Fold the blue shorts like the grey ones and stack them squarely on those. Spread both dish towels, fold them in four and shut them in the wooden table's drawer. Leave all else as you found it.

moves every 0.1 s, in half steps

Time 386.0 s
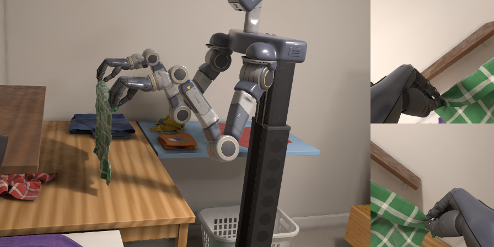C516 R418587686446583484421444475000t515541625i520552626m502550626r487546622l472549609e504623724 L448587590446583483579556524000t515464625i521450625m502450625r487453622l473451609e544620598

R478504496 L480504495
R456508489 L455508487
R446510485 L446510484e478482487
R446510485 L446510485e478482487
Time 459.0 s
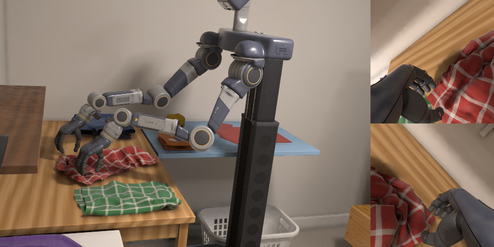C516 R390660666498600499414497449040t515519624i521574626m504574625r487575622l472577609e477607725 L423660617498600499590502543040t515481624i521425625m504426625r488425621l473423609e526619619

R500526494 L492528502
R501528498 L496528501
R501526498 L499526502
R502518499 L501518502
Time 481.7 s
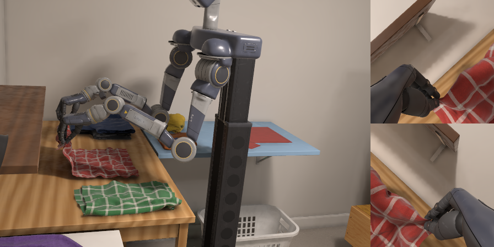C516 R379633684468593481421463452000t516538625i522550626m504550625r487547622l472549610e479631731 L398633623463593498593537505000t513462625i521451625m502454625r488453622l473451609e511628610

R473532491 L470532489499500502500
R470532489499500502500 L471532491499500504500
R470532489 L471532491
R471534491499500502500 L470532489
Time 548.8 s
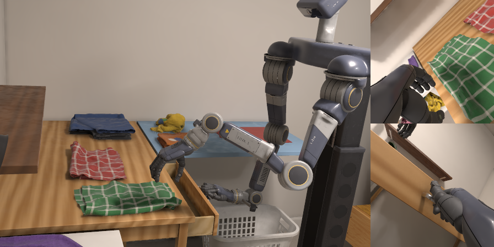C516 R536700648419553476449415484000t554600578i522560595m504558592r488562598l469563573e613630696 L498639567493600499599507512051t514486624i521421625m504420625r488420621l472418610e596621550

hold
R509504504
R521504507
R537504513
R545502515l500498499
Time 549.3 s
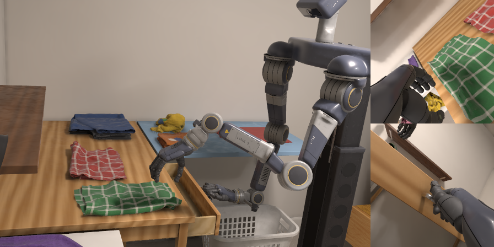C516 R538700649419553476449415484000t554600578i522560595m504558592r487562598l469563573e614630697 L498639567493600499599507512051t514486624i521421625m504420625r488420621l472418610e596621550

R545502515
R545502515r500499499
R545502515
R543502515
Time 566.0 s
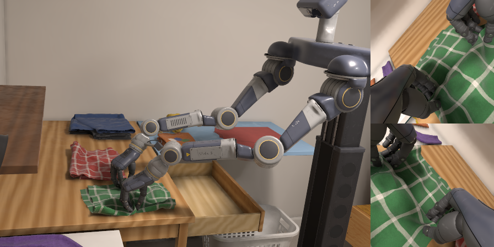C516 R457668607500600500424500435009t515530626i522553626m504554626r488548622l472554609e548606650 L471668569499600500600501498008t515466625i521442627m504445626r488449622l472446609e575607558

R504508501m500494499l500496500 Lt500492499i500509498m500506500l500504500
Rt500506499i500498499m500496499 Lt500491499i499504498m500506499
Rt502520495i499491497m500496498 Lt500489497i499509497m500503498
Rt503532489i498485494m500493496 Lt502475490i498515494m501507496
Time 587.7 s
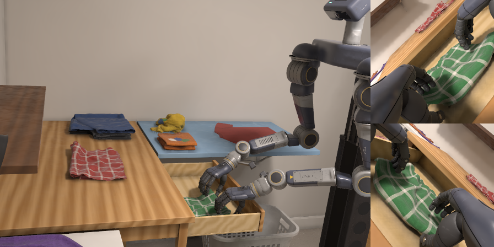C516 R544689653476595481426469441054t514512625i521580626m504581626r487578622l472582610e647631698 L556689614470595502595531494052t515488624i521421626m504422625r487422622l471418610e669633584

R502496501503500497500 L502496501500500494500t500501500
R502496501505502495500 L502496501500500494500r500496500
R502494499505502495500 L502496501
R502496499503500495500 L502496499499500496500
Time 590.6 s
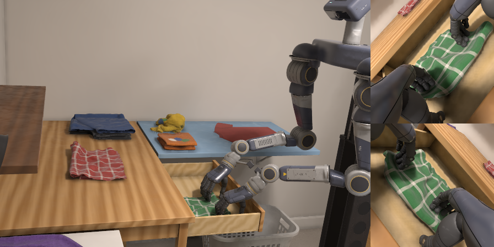C516 R548694654494600496422492438055t515512625i521582625m504581626r487582621l472585609e643632696 L560694615492600500600508494055t515488624i521418625m504419625r488417622l472415610e663634586

hold
R500498500 Lr500501500
Lm500499501
Rt500507500i500496500m500495500r500496500l500494500 Lt500495500i500504500m500504500r500504500l500503500
Ri500495500r500495500l500493500 Li500505500m500505500r500505500
Rt500506500i500495500m500494500r500495500l500493500 Lt500495500i500505500m500505500l500503500
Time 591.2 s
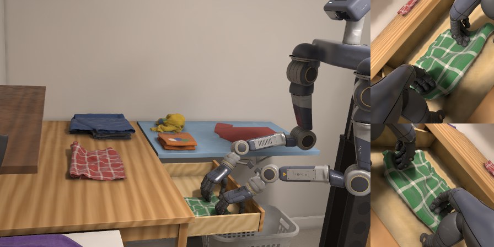C516 R548694654494600496422492438047t515516625i521579625m504578626r487579621l472580609e643633695 L560694615493600500600507494048t515485624i521421625m504422625r488419622l473418610e663634586

Rt500505500i500495500m500494500r500495500l500493500 Lt500496500i500505500m500505500r500505500l500503500
Rt500504500i500495500m500494500r500495500l500494500 Lt500496500i500505500m500504500r500505500
Rt500504500i500495500m500494500r500495500l500494500 Li500505500m500505500r499505500l500503500
Rt500505500i500495500m500494500r500495500l500494500 Lt500497500i500505500m500504500r499505500l500503500
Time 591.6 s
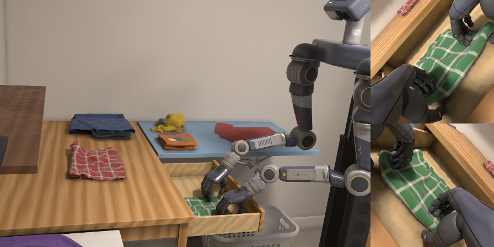C516 R548694654494600495422492438036t515521625i521573625m504571626r487573621l472572609e643633695 L560694615493600500600507494038t515480624i521427625m504427625r488425622l472421610e663634586

Rt500505500i500495500m500494500r500495500l501494500 Lt500497500i500505500m500504500r500505500
Rt500505500i500495500m500494500r500495500l501495500 Lt500496500i500505500m500504500r500505500l500503500
Rt500505499i500495500m500494499r500496500l500495500 Lt500496500i500505500m500504500r500505500l500503500
Rt500506499i500495500m500494499r500496500l500496500 Lt500496500i500505500m500504500r500505500l500503500
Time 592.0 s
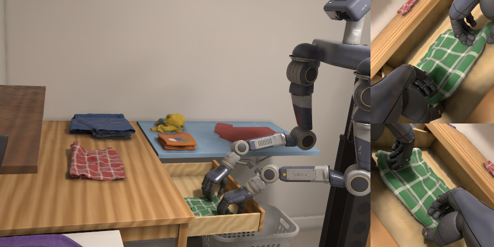C516 R548694654494600495422492438023t515527625i521567625m504564626r487567621l473565609e643633695 L560694615493600500600507494029t515476624i521432626m504433625r487431622l472425610e663634586

Rt500505500i500495500m500494500r500496500l500496500 Lt500496500i500505500m500504500r500505500l500504500
Ri500495500m500495500r500496500l500496500 Lt500496500i500506500m500504501r500505500
Rt500503500i500495500m500495500r500495500l500496500 Lt500496500i500506500m500504501r500505500l500504500
Rt500505500i500494500m500494500r500495500l500496500 Lt500496500i500506500m500505500r500505500l500505500
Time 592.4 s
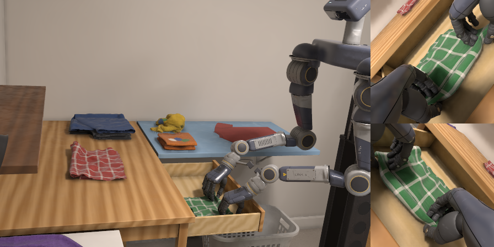C516 R548694654494600495422492438013t515532625i521561626m504558626r487562621l472560609e643633695 L560694615493600500600507494019t515472624i521439626m504437626r487437622l472429610e663634586

Rt500505500i500494500m500494500r500495500l500496500 Lt500496500i500506500m500506500r500505500l500505500
Rt500505500i500494500m500494499r500495500l500496500 Lt499496500i500507500m500506500r500505500l500506500
Rt500506500i500493500m500492499r500495500l500496500 Lt499495500i500507500m500506500r500505500l500506499
Rt500507499i500493499r500495500l500496500 Lt500495500i500508499m500507499r500505500l500506499
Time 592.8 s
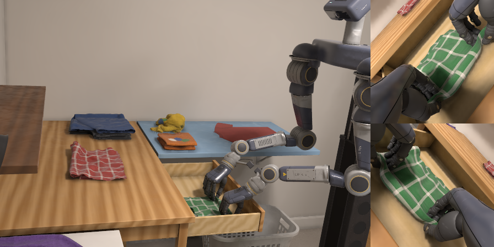C516 R548694654494600495422492438006t515534625i521555627m504554627r487555622l472555609e643633695 L560694615493600501600507494009t515468625i522445627m504443626r487443622l472436609e663634586

R502502501501500498500t500503499i500491498m500497498r500495500l500495500 Lt500494500i500509498m500507499r500506500l500506500
Rt501517494i499489496m500492496r500493500l501495500 Lt500493500m500507499r500506500
R502504501t503530488i498484493m501489494 Lt500496499m500507499r500506500l501505500
R502504501500500500500t504539481i498479490m501487493 Lt500489497i498506498m501504498l501510500
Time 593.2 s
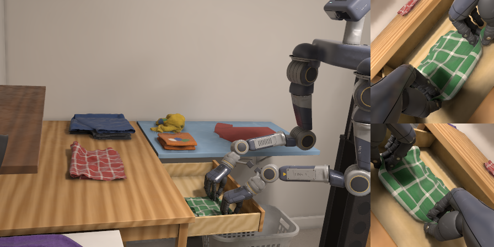C516 R548694654495600496422493438002t515535625i521552626m504552626r487549622l472550609e643633695 L560694615493600501600508494003t515467626i522449626m503448627r487450622l472442609e663634586

Lt502476491i497513495m501507496
Rt505537482 Lt503465484i497519491m501510494
Lt505462482i498521490m501511494
Rm502488494 Lt505463482
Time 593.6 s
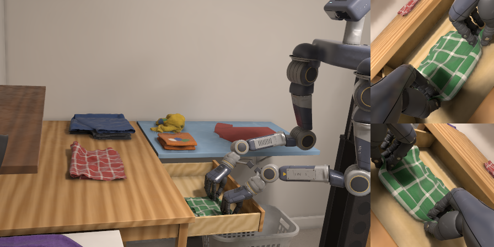C516 R548694653494600495422493438001t516537625i520553626m503552626r487548622l473549609e643633695 L560693615492600501600508494000t515465625i521450626m504450625r487452622l473451609e663634586

hold
hold
hold
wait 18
R504494501 L506496498
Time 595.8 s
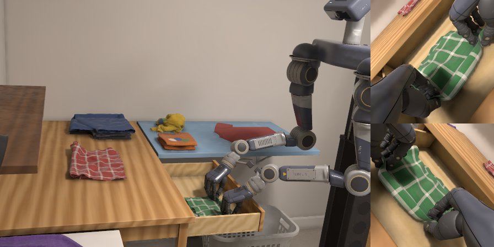C516 R548694654494600496422493438001t517537625i520553626m506553627r487548622l473549609e643633695 L560693615492600501600508494000t515464625i522449626m504450625r487452622l473452609e663634586

R505484503 L506486498499500498500
R505478503502500499500 L506480500
R505474503501500498500 L506474500499500498500
R504474501 L504474501
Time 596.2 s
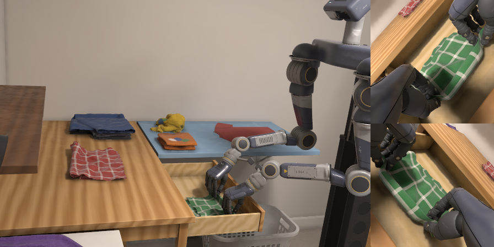C516 R549689654495600496422494438000t517537625i520553626m506553627r487548622l473549609e644632696 L561689615494600500600506494000t515464625i522449626m505450625r487453622l473452609e664634586

R502474501 L504474501499500498500
R505470503502500499500 L506470500
R509464504 L508464500499500498500
R509460504501500498500 L509460502
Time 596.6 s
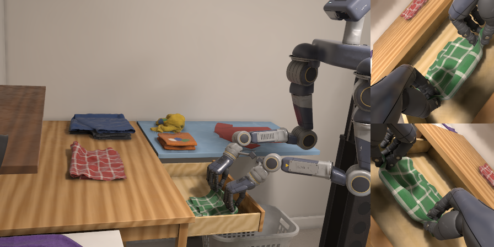C516 R550683654496600497422495438000t517537625i520553626m506552627r487548622l473549609e645632696 L562683615495600500600505494000t515464625i522449626m505450625r487453622l473452609e664634586

R509458504501500498500 L509460502501500498500
R507458502 L511460501501500496500
R509460502501500498500 L510460499
R509460504 L509460502499502498500
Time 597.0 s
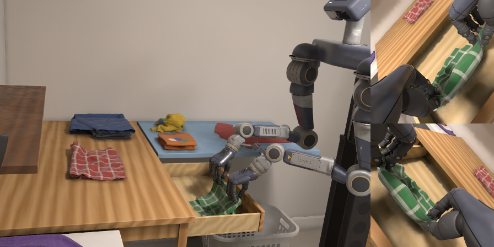C516 R552674655498600498421497438000t517537625i520553626m506552627r487548622l473548609e645632696 L564674616497600501600503494000t515464625i522449626m505450625r487453622l473452609e664634586

R509460504502500499500 L509462502
R509464504504500499500 L509464502499500498500
R509466504 L511466501
R507468504 L509468502499500498500
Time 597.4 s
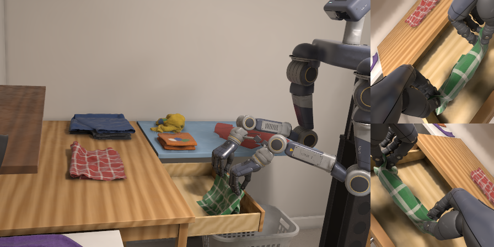C516 R554666655498600499421498438000t517537625i520553626m506552627r487548622l473548609e645632696 L565666616498600500600502494000t515464625i522449626m505450625r487453622l473452609e663634586

R507468504499500498500 L509470502
R507468504 L511470501499500498500
R509468504502500499500 L511468501
R509468504 L509468502
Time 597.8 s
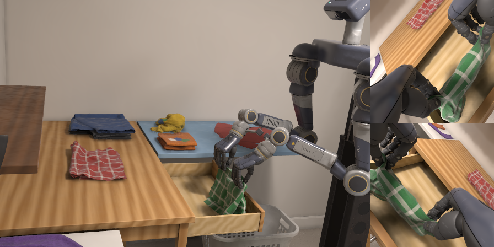C516 R555659656499600499421499438000t517537625i520553626m506552627r487548622l473548609e644632696 L567659617499600500600501494000t515464625i522449626m505450625r487453622l473452609e662634586

R507470502 L509472502499500498500
R505480503 L506482500
hold
hold
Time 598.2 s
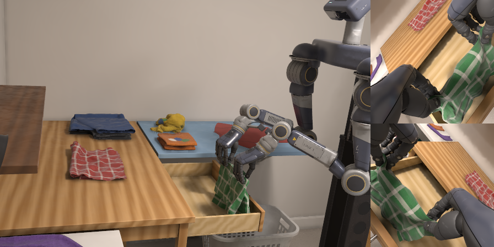C516 R556655656499600500421500438000t517537625i520553626m506552627r487548622l473548609e644632696 L568655617500600500600500494000t515464625i522449626m505450625r487453622l473452609e661634587

L502500499
hold
hold
hold
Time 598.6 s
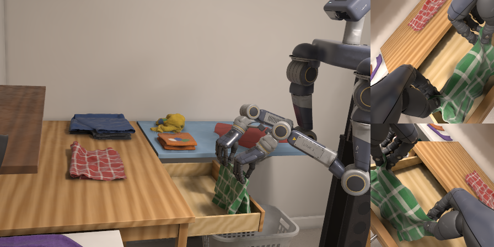C516 R556655656500600500421500438000t517537625i520553626m506552627r487548622l473548609e644632696 L568655617500600500600500494000t515464625i522449626m505450625r487453622l473452609e660634587

hold
hold
hold
hold
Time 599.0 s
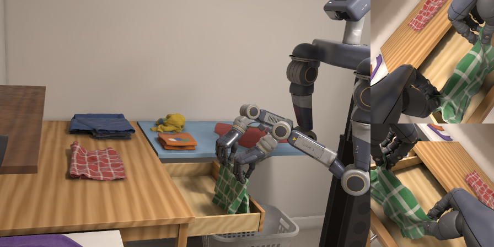C516 R556655656500600500421500438000t517537625i520553626m506552627r487548622l473548609e644632696 L568655617500600500600500494000t515464625i522449626m505450625r487453622l473452609e660634587

hold
hold
hold
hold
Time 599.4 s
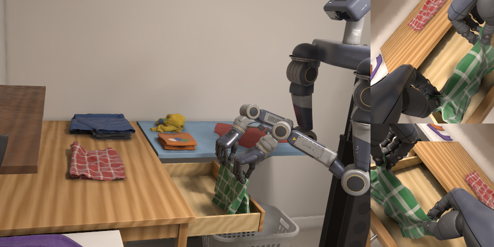C516 R556655656500600500421500438000t517537625i520553626m506552627r487548622l473548609e644632695 L568655617500600500600500494000t515464625i522449626m505450625r487453622l473452609e660634587

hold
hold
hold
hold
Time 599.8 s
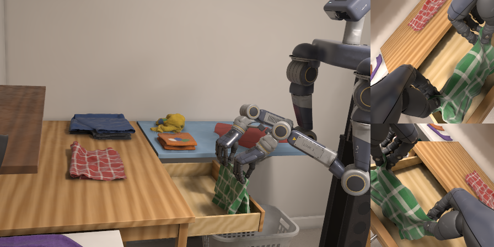C516 R556655656500600500421500438000t517537625i520553626m506552627r487548622l473548609e644632695 L568655617500600500600500494000t515464625i522449626m505450625r487453622l473452609e660634587

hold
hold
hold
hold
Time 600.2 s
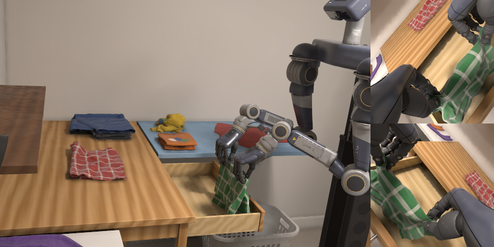C516 R556655656500600500421500438000t517537625i520553626m506552627r487548622l473548609e644632695 L568655617500600500600500494000t515464625i522449626m505450625r487453622l473452609e660634587

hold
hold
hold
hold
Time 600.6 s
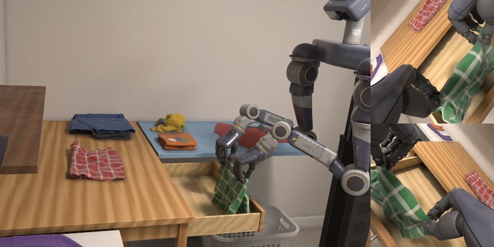C516 R556655656500600500421500438000t517537625i520553626m506552627r487548622l473548609e644632695 L568655617500600500600500494000t515464625i522449626m505450625r487453622l473452609e660634587

R498498501 L499500498
R489492499 L491494496
R478486496 L479486493501500502500
R473484493499500502500 L475482490
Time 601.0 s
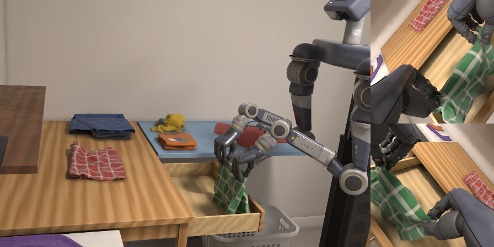C516 R555654656500600500421500438000t517537625i520553626m506552627r487548622l473548609e640633694 L567654617500600500600500494000t515464625i522449626m505450625r487453622l473452609e658634588

R469484492 L470484489499500504500
R458488491499500502500 L459490486
R446492485499500502500 L447494481
R439496481499500502500 L438496479501500504500
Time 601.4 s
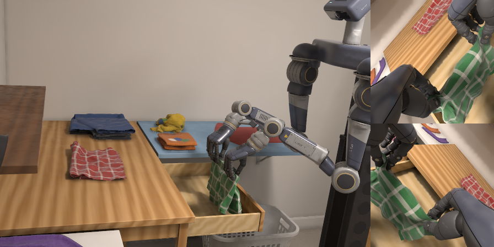C516 R545651653498600498422498438000t517537625i520553626m506552627r487548622l473548609e631634689 L557651614498600500600502493000t515464625i522449626m505450625r487453622l473452609e651634590

R435498482499500502500 L437498480
R437496482499500502500 L438498479499500504500e455492516
R437494482497500505500 L438496479
R437496482 L440496479501500504500
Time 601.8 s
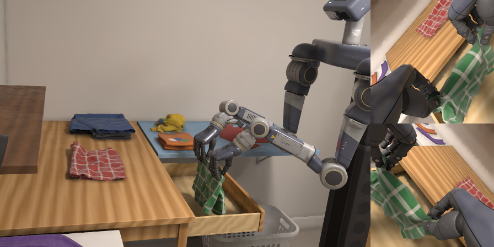C516 R532651649497600497422496438000t516537625i520553626m506552627r487548622l473548609e619634683 L544651610496600500600504493000t515464625i522449626m505450625r487453622l473452609e641632593

R439496481 L438496477
R437496482499500504500 L438498479499500504500
R440496483497500505500e453484471 L440498479
R453500486 L452500484499500504500
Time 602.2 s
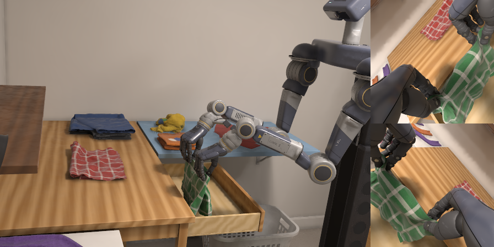C516 R517651644495600496422494438000t517537625i520553626m506552627r487548622l473548609e608631677 L529650606494600500600506493000t515464625i522449626m505450625r487453622l473452609e630629594

R464502489499500504500 L465504487
R471504491499500504500 L472506489501498504500
R471504491497500505500 L472506489502498506500
R471506491 L472506489
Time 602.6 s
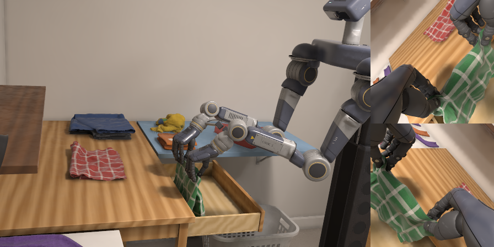C516 R510652642493600494422491438000t517537625i520553626m506552627r487548622l473548609e603629675 L522652603491600501599509494000t515464625i522449626m505450625r487453622l473452609e626627594

R473508493499500502500 L472508489499500504500
R484514496497500505500 L483514492499500504500
R496520499 L497522497500500506500
R502524501497500505500 L504526499500500506500
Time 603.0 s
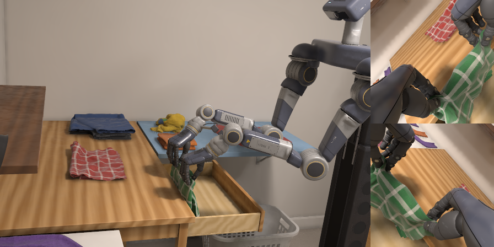C516 R505655641491599493422489438000t517537625i520553626m506552627r487548622l473548609e602628674 L517655602488599501599512494000t515464625i522449626m505450625r487453622l473452609e625626594

R505524503497500505500 L506526498500500506500
R512522505497500505500 L511522501
R516518506497500505500 L516520504501500504500
R521518507497500503500 L520518505502500506500
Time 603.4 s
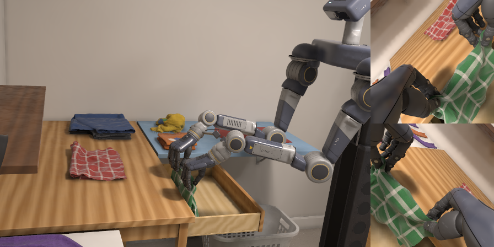C516 R507660641488599491423485439000t517537625i520553626m506552627r487548622l473548609e606630676 L519660603485599501599515494000t515464625i522449626m505450625r487453622l473452609e629628593

R522516506497500503500 L522518504500500506500
R522516506497500505500 L524518504500500506500
R525518508497500505500 L526518505
R527518509497500503500 L529520507501500504500
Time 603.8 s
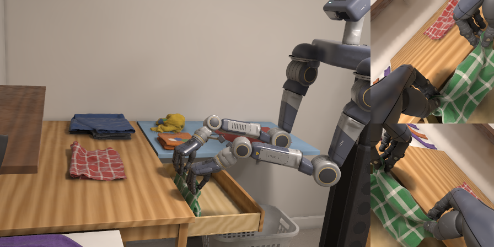C516 R512664643485598488423481439000t517538625i520553626m506552627r487548622l473548609e613632679 L524664604481598501598519494000t515464625i522449626m505450625r487453622l473452609e636631592

R527516509497500503500 L527518507500500506500
R529516509497500503500 L527518507
R527516509497500505500 L527516507501500504500
R516510506 L518510504
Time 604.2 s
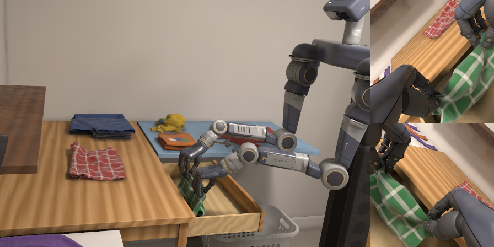C516 R517668645482597486423478440000t517538625i520553626m506552627r487548622l473548609e620634683 L529668606478598502597522494000t515464625i522449626m505450625r487453622l473452609e643633592

hold
hold
hold
hold
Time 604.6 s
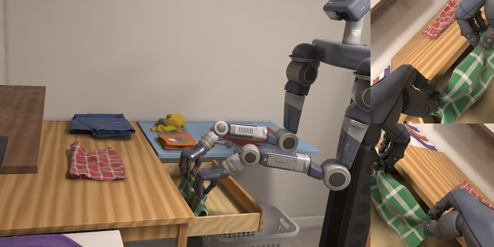C516 R518669645482597486424477440000t517538625i520553626m506552627r487548622l473548609e621634683 L530669606478597502597522494000t515464625i522449626m505450625r487453622l473452609e644633591

hold
hold
hold
R514508505 L513508503
R525516508 L527516507
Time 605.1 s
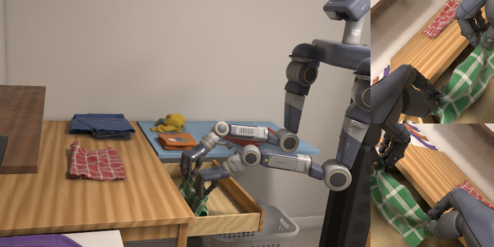C516 R520670645482597486424478440000t517538625i520553626m506552627r487548622l473548609e622634684 L532670606478597502597522494000t515464625i522449626m505450625r487453622l473452609e645633591

R529518509 L531518508499500502500
R531518508499500502500 L531518508
R529518509 L529520509
R529518509 L529520509
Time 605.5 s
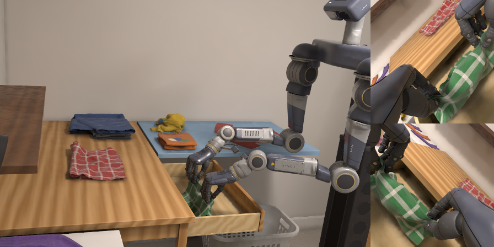C516 R526674647481597486424476440000t517538625i520553626m506552627r487548622l473548609e628634687 L538674608477597501597523494000t515464625i522449626m505450625r487453622l473452609e651634590

R529518509 L529518507501502502500
R529520509 L529518507
R527518507499500498500 L529518509499500498500
R527516507503500495500 L529516509500500494500
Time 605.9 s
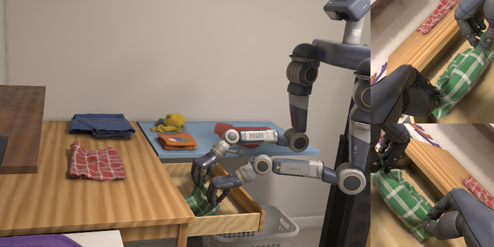C516 R532678649482597486423477440000t517538625i520553626m506552627r487548622l473548609e634634690 L544678610477597501597523494000t515464625i522449626m505450625r487453622l473452609e656634589

R527514509505500495500 L529516509500500494500
R527514509505500495500 L527516507500500494500
R529516509505500495500 L527516507500500492500
R527514507503500495500 L527514507498500492500
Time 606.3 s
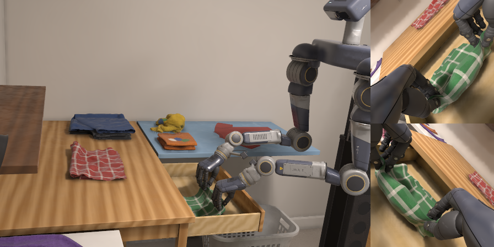C516 R538682651486598489423483439000t517538625i520553626m506552627r487548622l473548609e638634692 L550682612483598501598517494000t515464625i522449626m505450625r487453622l473452609e659634588

R527514507503500495500 L527514507498500494500
R527514507505500495500 L529516509500500494500
R527512507505500495500 L527514507500500492500
R525512508505500495500 L522510506500500492500
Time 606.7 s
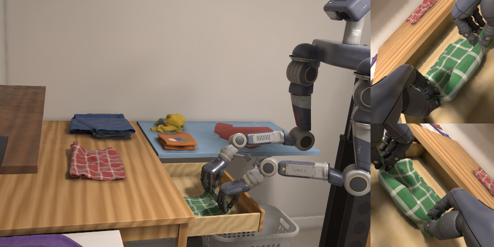C516 R543685652490599492422488439000t517537625i520553626m506552627r487548622l473548609e641633694 L555685614488599501599512494000t515464625i522449626m505450625r487453622l473452609e662634587

R522510506505500495500 L522510506500500492500
R522510506507500494500 L524510506500500492500
R522510506507500494500 L524510506498500492500
R522510506505500495500 L522510506498500492500
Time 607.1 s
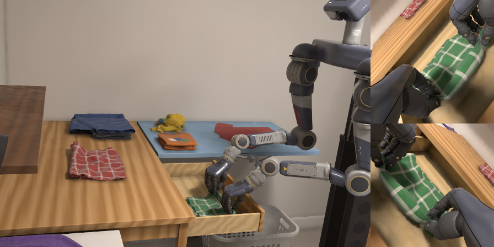C516 R548688654495600497421494438000t517537625i520553626m506552627r487548622l473548609e643633696 L560688615494600500600506494000t515464625i522449626m505450625r487453622l473452609e663634586

R522510506504500493500 L522510506500500492500
R521510507504500493500 L522510506500500494500
R514506505
L506502500499502498500
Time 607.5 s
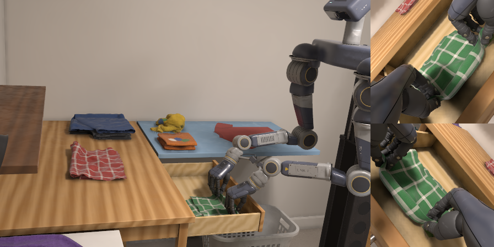C516 R552690655499600499421498438000t517537625i520553626m506552627r487548622l473548609e645632696 L564689616498600500600502494000t515464625i522449626m505450625r487453622l473452609e664634586

L502500499
L499498498500500500500
hold
R496498499496498507500 L495498497501500504500
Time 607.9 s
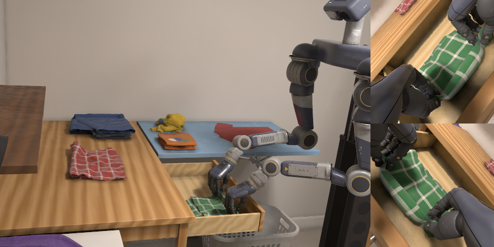C516 R552689655498600498421497438000t517537625i520553626m506552627r487548622l473548609e645632696 L564689616498600500600502493000t515464625i522449626m505450625r487453622l473452609e664634586

R489498499491498513500 L490498494500500508500
R489500497489500513500 L488500495500500508500
R489498497489500513500 L488500495500500508500
R487498497488500516500 L486498493501500510500
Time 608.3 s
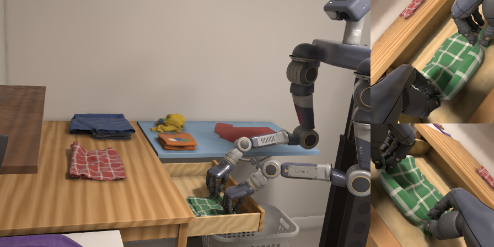C516 R548689654488599490423484438000t517538625i520553626m506552627r487548622l473548609e646632697 L560689615491600501599509494000t515464625i522449626m505450625r487453622l473452609e664634586

R487500497488500516500 L486498493501500510500
R487500497491500513500 L486500495500500508500
R487500497491500511500 L486500493500500508500
R486502495491500511500 L486500493500500508500
